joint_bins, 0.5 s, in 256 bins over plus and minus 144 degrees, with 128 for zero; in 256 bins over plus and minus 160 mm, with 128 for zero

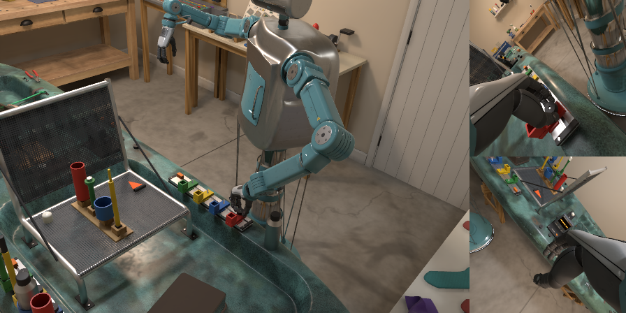R joints 18 71 5 104 85 -97 -25, 363 -459 308, -23 -20 -95, 73 61 -31, 44, tips 15 17 125, 23 76 125, 7 76 126. L joints 25 82 -77 111 110 -18 -74, 239 322 32, 0 0 -100, -37 93 0, 21, tips 15 -29 124, 24 -64 125, 7 -65 125. Torso joints 466. Base. Camera 662 1452 1066, -27 -79 -55, -96 28 6

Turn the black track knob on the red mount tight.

128 128 128 128 128 128 128 116 128 128 128 128 128 128 128 128 128 134 119 133 119 124 94 101 16 128 127 128 128 128 128 128 128 128 128 128 128 128
